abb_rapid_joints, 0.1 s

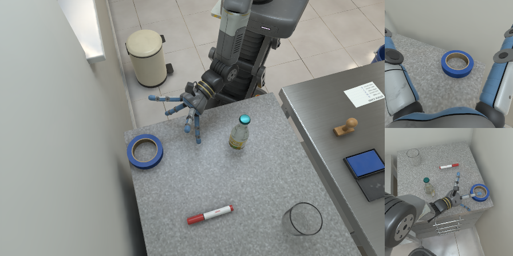R joints -7 66 98 28 -59 127, 598 -19 102, 91 -29 -29, -41 -61 -67, 126, tips 0 -103 101, 102 0 103, 0 102 102, -104 0 100. Torso joints 336. Camera 875 212 769, -40 -23 -89, -47 88 -2
MoveAbsJ [-7.2,65.5,98.5,28.0,-58.8,127.0], vmax, fine, tool0;
g_MoveTo 126.1;
Set_thumb [0.0,-103.2,101.0];
Set_index [101.8,0.0,102.8];
Set_middle [0.0,102.0,102.5];
Set_ring [-103.9,0.0,100.4];
Set_torso [335.7];

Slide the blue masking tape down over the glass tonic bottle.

MoveAbsJ [-5.0,67.7,84.8,38.2,-46.7,117.2], vmax, fine, tool0;
Set_thumb [0.0,-104.9,98.5];
Set_index [104.8,0.0,98.4];
Set_middle [0.0,104.8,98.2];
Set_ring [-105.0,0.0,99.1];
